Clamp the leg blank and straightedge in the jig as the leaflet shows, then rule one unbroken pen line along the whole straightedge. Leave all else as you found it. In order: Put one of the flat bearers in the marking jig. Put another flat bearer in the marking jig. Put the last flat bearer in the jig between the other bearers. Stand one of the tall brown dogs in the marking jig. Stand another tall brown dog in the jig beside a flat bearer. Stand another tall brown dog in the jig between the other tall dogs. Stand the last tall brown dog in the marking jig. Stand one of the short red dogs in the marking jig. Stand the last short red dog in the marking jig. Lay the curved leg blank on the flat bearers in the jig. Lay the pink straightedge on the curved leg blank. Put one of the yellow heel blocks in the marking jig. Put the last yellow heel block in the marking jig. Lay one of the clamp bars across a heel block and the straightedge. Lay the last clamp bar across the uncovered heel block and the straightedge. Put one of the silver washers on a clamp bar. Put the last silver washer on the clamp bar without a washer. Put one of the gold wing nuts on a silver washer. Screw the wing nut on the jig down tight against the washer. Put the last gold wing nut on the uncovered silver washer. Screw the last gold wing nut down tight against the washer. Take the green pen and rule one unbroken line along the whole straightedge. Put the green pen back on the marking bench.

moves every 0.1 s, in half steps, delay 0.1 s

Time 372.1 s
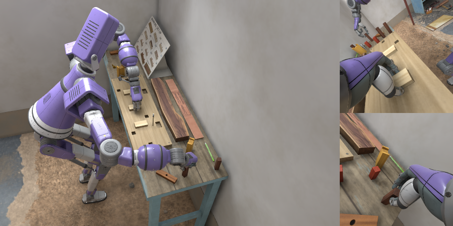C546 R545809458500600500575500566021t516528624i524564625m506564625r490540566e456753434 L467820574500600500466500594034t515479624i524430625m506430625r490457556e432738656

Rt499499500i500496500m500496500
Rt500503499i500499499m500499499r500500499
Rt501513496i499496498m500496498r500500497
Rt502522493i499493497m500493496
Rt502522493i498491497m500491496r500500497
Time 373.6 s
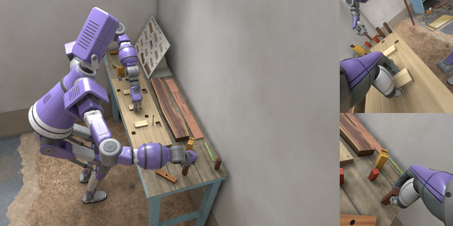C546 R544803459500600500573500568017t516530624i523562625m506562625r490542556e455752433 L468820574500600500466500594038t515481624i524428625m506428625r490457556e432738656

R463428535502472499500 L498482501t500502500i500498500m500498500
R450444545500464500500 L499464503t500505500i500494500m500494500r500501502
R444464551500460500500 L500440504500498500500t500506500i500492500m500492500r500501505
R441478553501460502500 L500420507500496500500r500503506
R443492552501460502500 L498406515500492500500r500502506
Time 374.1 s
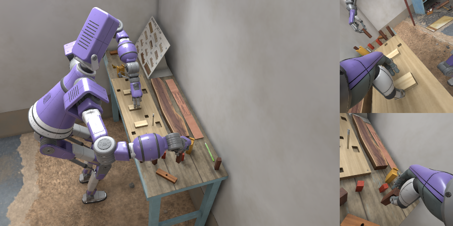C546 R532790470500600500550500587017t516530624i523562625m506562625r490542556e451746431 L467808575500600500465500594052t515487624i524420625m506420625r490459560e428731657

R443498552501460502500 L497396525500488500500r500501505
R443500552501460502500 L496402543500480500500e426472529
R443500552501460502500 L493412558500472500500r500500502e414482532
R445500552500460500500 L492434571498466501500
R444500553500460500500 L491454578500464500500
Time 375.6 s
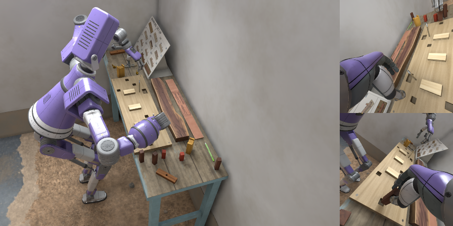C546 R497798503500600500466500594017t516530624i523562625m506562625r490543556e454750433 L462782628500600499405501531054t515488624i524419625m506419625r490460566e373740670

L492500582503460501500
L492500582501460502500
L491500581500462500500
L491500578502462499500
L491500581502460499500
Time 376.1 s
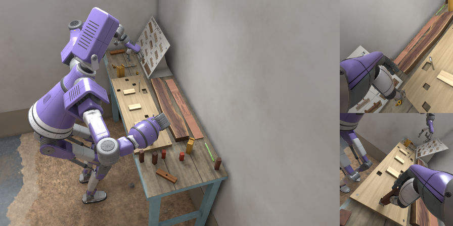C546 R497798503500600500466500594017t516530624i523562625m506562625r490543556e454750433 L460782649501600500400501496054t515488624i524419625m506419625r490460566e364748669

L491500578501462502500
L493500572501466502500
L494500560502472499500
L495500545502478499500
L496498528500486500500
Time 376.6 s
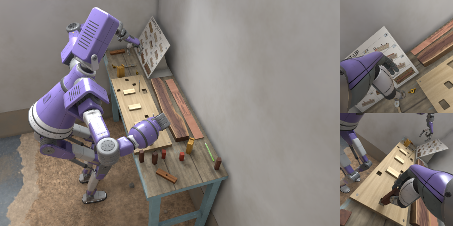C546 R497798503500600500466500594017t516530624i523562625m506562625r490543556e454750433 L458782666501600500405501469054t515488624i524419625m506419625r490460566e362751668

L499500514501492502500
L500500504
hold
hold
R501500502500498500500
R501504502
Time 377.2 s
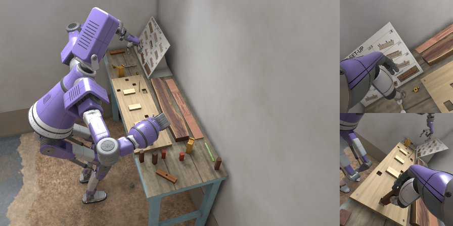C546 R497798503500600500466500594017t516530624i523562625m506562625r490543556e454750433 L458782668500600500406500466054t515488624i524419625m506419625r490460566e362751668

R500506500500496500500
R497506499t500520493i499490497
R498504501497496499500
R498504501497496499500
R500506500500496500500
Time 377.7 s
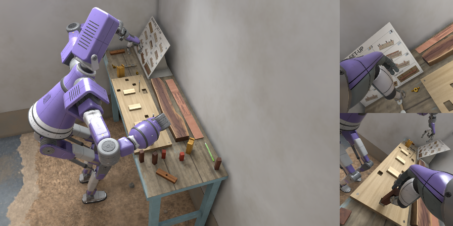C546 R497800503500600499463501593017t515531624i523562625m506562625r490543556e455752433 L458782668500600500406500466054t515488624i524419625m506419625r490460566e362751668

R500506500500496500500
R498508501500496500500
R498508501
R500510500
R500512500
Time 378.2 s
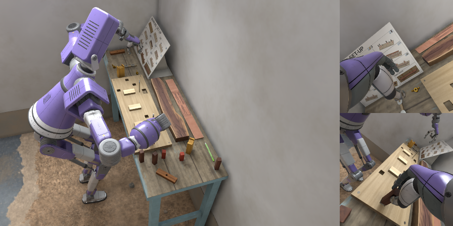C546 R496802503500600499460501592017t515531624i523562625m506562625r490543556e456752434 L458782668500600500406500466054t515488624i524419625m506419625r490460566e362751668

R500512500
R500512500
R500510500
R500512500
R502500499
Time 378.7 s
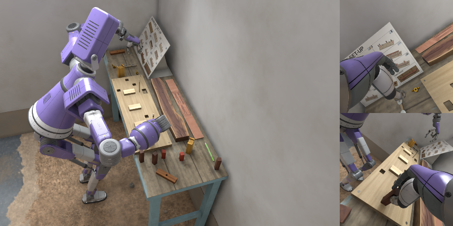C546 R496804504500600499460501592017t515531624i523562625m506562625r490543556e456753434 L458782668500600500406500466054t515488624i524419625m506419625r490460566e362751668

hold
R500492500
hold
hold
hold
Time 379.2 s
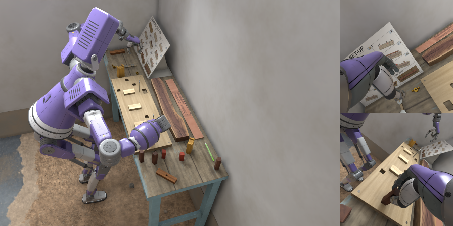C546 R496804503500600499460501592017t515531624i523562625m506562625r490543556e456753434 L458782668500600500406500466054t515488624i524419625m506419625r490460566e362751668

R500500500500496500500t502519493
R500502500499492498500
R502506499499490498500
R502508499
R500508500
R501506502500506500500
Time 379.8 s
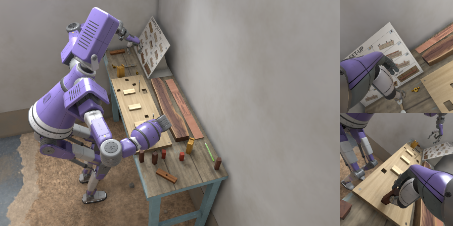C546 R497805503501600499456502590017t516530624i523562625m506562625r490543556e457755434 L458782668500600500406500466054t515488624i524419625m506419625r490460566e362751668

R499504503500512500500
R498502501500514500500
R497502499500512500500
R499504498
R499506498500500500500
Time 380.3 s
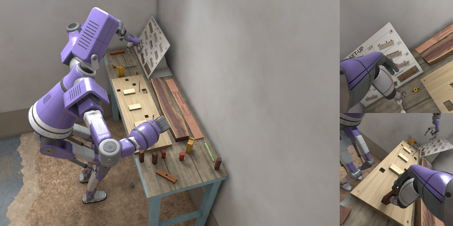C546 R496806504501600498464502593017t516530624i523562625m506562625r490543556e455752433 L458782668500600500406500466054t515488624i524419625m506419625r490460566e362751668

R499506498500494500500
R499506498500490500500
R502506499500490500500
hold
R503504501
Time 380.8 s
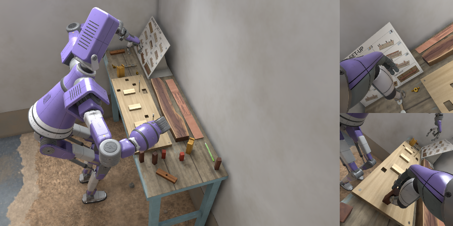C546 R496807503501600499459501591017t516530624i523562625m506562625r490543556e456754434 L458782668500600500406500466054t515488624i524419625m506419625r490460566e362751668

R501506502500502500500t500520493i499490497
hold
R498502501500502500500
hold
hold
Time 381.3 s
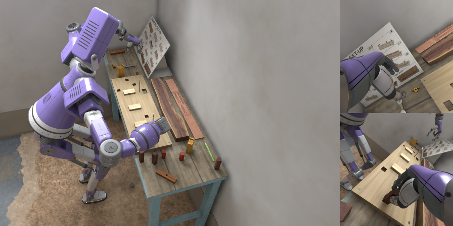C546 R496808504501600499460501592017t516530624i524562625m506562625r490543556e456754434 L458782668500600500406500466054t515488624i524419625m506419625r490460566e362751668

R499502498t500512497i499494499m500494498
R499500498t500502500i500499500m500499500
R500500500t500499500i500501500m500501500
R500498500t500499500i500502500m500502500 L499500498
R499484498t500499500i500502500m500502500
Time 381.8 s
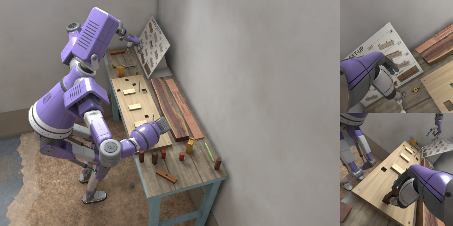C546 R496807503501600499460501592021t516528624i524564625m506563625r490543556e456754434 L458782668500600500406500466054t515488624i524419625m506419625r490460566e362751668

R498466492t500498500i500503500m500503500
R491448477t500493500i500508500m500508500r500499503
R483440457500498500500t500490500i500511500m500511500r500498506
R473452430501496502500r500497507
R465472409501494502500m500505500r500499505
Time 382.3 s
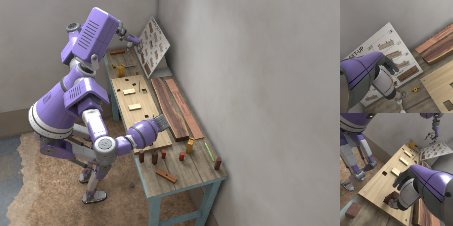C546 R493796495501600499459501591041t516519624i524575626m506574625r490541562e449742430 L458782668500600500406500466054t515488624i524419625m506419625r490460566e362751668

R464492407501494502500r500500504
R469506423
R477514444t499500500
R486516466499498503500
R495512484
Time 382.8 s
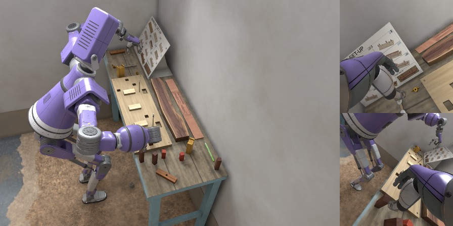C546 R486797478500600500456500590044t515517624i524576626m506576625r490541566e437727429 L458782668500600500406500466054t515488624i524419625m506419625r490460566e362751668

hold
hold
hold
R499514503t500503500i500497500m500498500
R499528503499502498500t500505500i500495500m500495500
R499542503t500501500i500499500m500498500
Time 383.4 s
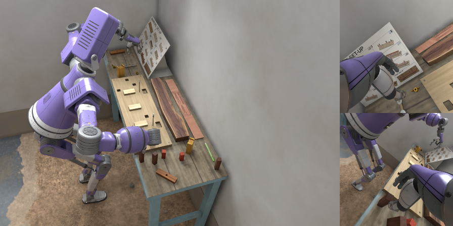C546 R486799477499600500456500590041t515519624i524574626m506575625r490541566e437728429 L458782668500600500406500466054t515488624i524419625m506419625r490460566e362751668

R500544500502502499500t501506499i499497499m500498499
R500540500t500501500i500499500m500498500
R500530500t500505500i500496500
R500516500t501512498i499493499m500494499r500500497
Rt500499500i500501500m500500501r500499500
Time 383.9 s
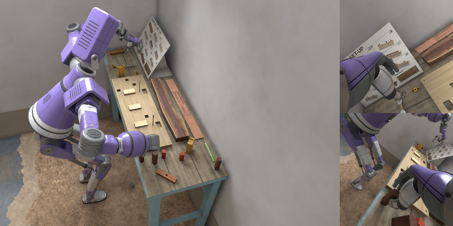C546 R486809477500600501457499590031t515525624i524570625m506571625r490541566e440731429 L458782667500600500406500466054t515488624i524419625m506419625r490460566e362751668

R500500500m500502501
Rr500500502
Ri500501500m500501500
hold
Rt500503500i500497500m500496500
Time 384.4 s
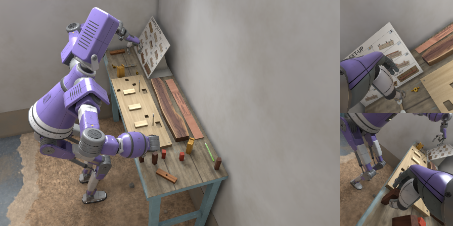C546 R486809477500600500457500590034t515523624i524571625m506572626r490540566e439731429 L458782668500600500406500466054t515488624i524419625m506419625r490460566e362751668

Rt500505500i500496500m500495500
Ri500496500m500494500
Rt500504500i500496500m500494500
Rt500503500i500496500m500494500
Rt500503500i500496500m500494499
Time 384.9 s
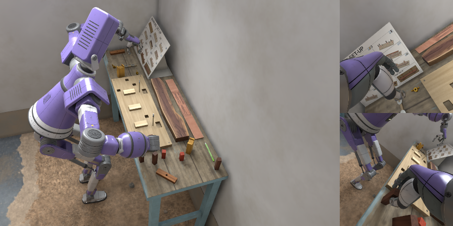C546 R486809477500600500457500590022t515528624i524566625m506564626r490540566e439731429 L458782668500600500406500466054t515488624i524419625m506419625r490460566e362751668

Rt500499500i500495500m500499499
Ri500495500
Rt500499500i500497500
Rt501511498i499498499m500495499r500500499
Rt502520495i499494498m499491497r500500497
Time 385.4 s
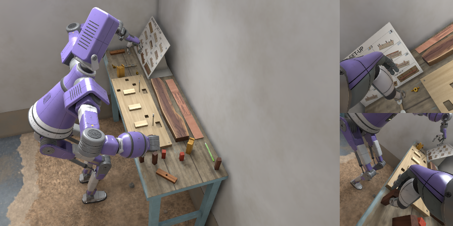C546 R486809477500600500457500590020t515526624i524561626m506562625r490540566e439731429 L458782668500600500406500466054t515488624i524419625m506419625r490460566e362751668

Rt502525492i498491496m499489495
Rt502522492i498489496r500500497
Rt502522492i498488496m500488495r500500497
Rr500500497
Rr500500497
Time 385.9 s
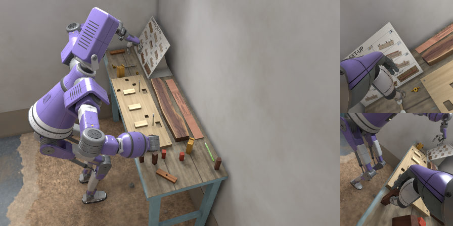C546 R486809477500600500457500590016t516530624i523561625m507561625r490540561e439731429 L458782668500600500406500466054t515488624i524419625m506419625r490460566e362751668

hold
R500496500i499489496r500501497
R501480502
R499460503 L501500502498502501500
R500436507r500501499
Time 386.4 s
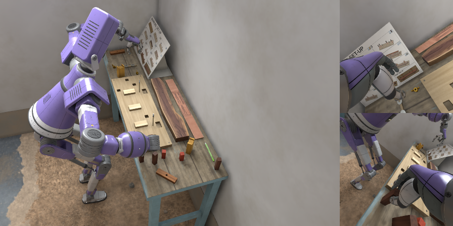C546 R486806478500600500457500590016t515530624i524561625m507561625r490541557e438730429 L458782667500600500406500466054t515488624i524419625m506419625r490460566e362751668

R496416517
R495402531
R492400547500502500500
R488412564
R485424579r500501499
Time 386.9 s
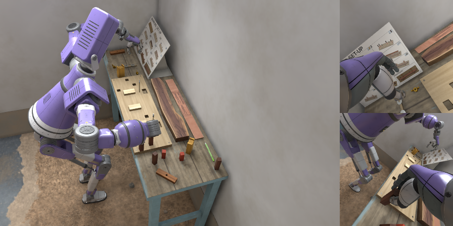C546 R484784485501600500458500591016t515530624i524561625m507561625r490542557e436726429 L458782668500600500406500466054t515488624i524419625m506419625r490460566e362750668

R485444594501502502500
R483460599
R483478590
R485488579e602650536
R489492575e604642558
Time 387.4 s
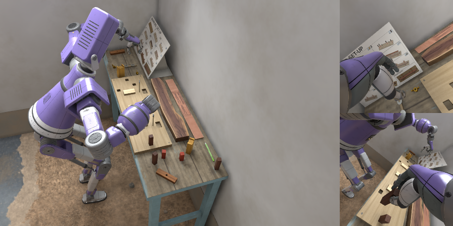C546 R480772508500600500458500591016t515530624i524561625m507561625r490543556e454749433 L458782668500600500406500466054t515488624i524419625m506419625r490460566e362750668

R488494587500502500500
R483498606500504500500
R478498614
R478498614
R480500616501502502500
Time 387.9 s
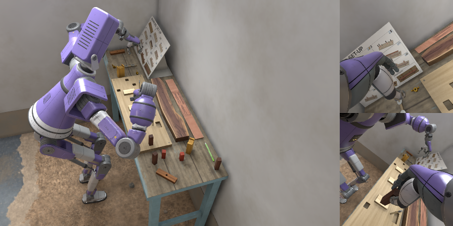C546 R476771533501600499460501592016t515530624i524561625m507561625r490543556e480766457 L458782668500600500406499466054t515488624i524419625m506419625r490460566e362750668

R480500613
R478500614503502501500
R478500617503502501500
R480502613
R480502613503504501500t502522493m498487495
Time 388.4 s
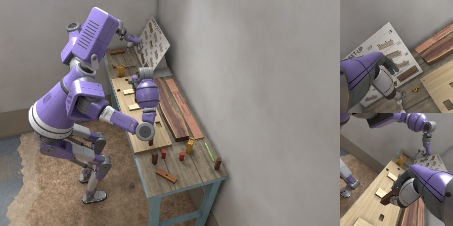C546 R471771563500600499461501592016t515530624i524561625m507561625r490543556e493767487 L458782668500600500406499466054t515488624i524419625m506419625r490460566e362750668

R482500612
R480500616
R481502615500502500500
R481504615
R482508612503502501500
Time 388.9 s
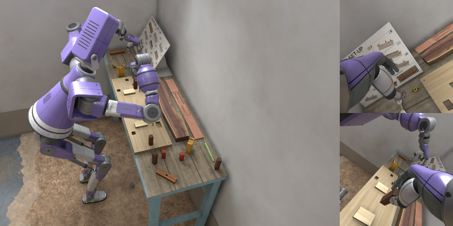C546 R466771592500600499463501593016t516529624i524561625m506560625r490543556e495763515 L458782668500600500406499466054t515488624i524419625m506419625r490460566e362750668

R481516615503504501500
R483528609
R483540606
R486558593503502501500e477500554
R487576583e484492538
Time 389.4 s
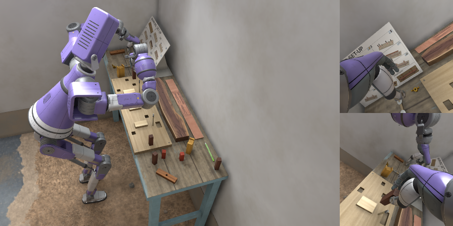C546 R461777620500600499465501593016t516529624i524561625m506560625r490543556e488762536 L458782668500600500406499466054t515488624i524419625m506419625r490460566e362750668

R493586558e493494516
R499584536e499496503
R503568517e504494495
R504548507e506490491
R503526501e505494492
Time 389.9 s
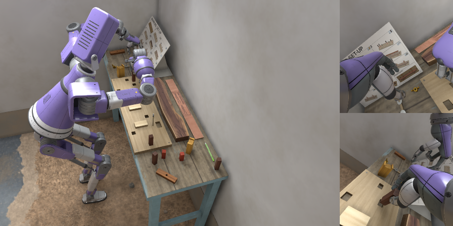C546 R460796631500600500465501594016t516529624i524561625m506560625r490543556e488759538 L458782668500600500406500466054t515488624i524419625m506419625r490460566e362750668

hold
Rt501523492i498490497m500488494
hold
hold
R500502500
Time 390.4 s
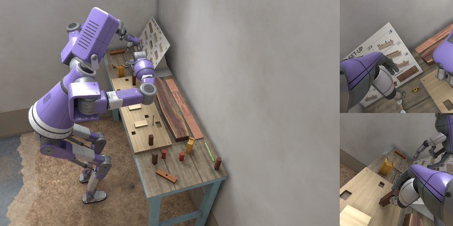C546 R460798631500600500465500594016t515529624i523561625m506560625r490543556e488759538 L458782668500600500406500466054t515488624i524419625m506419625r490460566e362750668

R500504500501498497500
R498506501
R498504501501496497500e501490502
R498504501e503482501
R500504500501496497500e503482501
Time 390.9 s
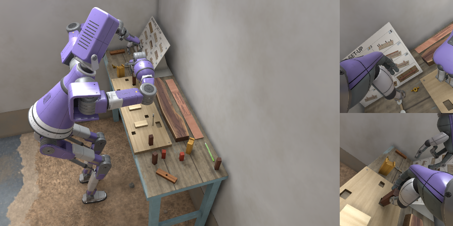C546 R460799631502600500463500593016t515529624i523561625m506560625r490543556e488757538 L458782668500600500406499466054t515488624i524419625m506419625r490460566e362751668

R500506500
R500506500499498498500
R498508501499498498500
R498510501
R500512500
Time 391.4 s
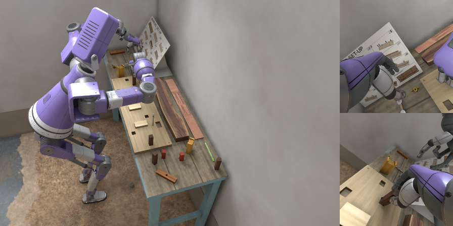C546 R460801631503600500461501592016t515529624i523561625m506560625r490543556e488757538 L458782668500600500406500466054t515488624i524419625m506419625r490460566e362751668

R500512500
R500510500t500523493
R500510500
R500510500
R500512500
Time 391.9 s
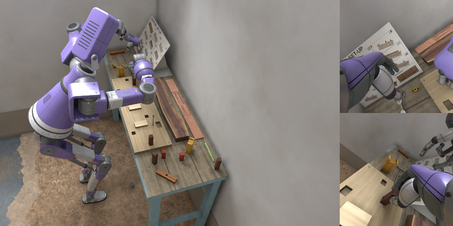C546 R460804631503600500461501592016t515529625i523561625m506560625r490543556e488759538 L458782668500600500406500466054t515488624i524419625m506419625r490460566e362751668

R500512500
R500512500
R500510500
R500510500
hold
